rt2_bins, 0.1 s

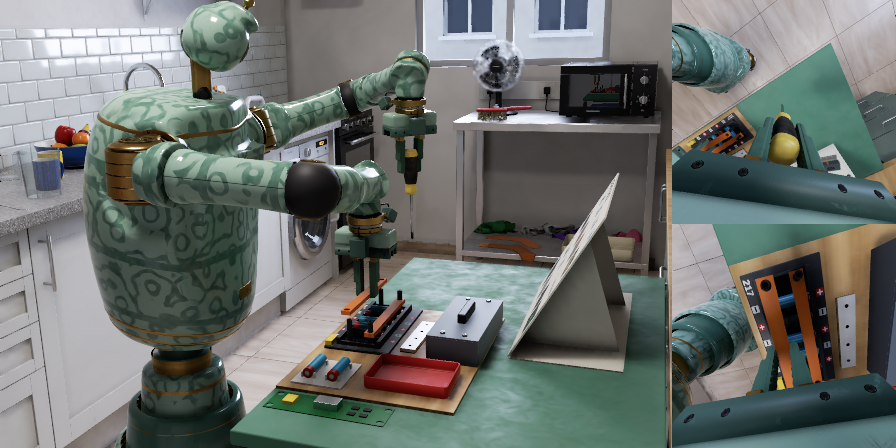R 404 15 82, 0 1 -100, 99 -11 0, 17. L 431 310 274, -3 4 -100, 78 63 1, 29. Base. Camera 768 -1375 568, -28 93 -24, 96 28 -3

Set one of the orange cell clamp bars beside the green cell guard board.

0 129 115 133 128 128 113 255 128 128 128 128 128 128 211 128 128 128
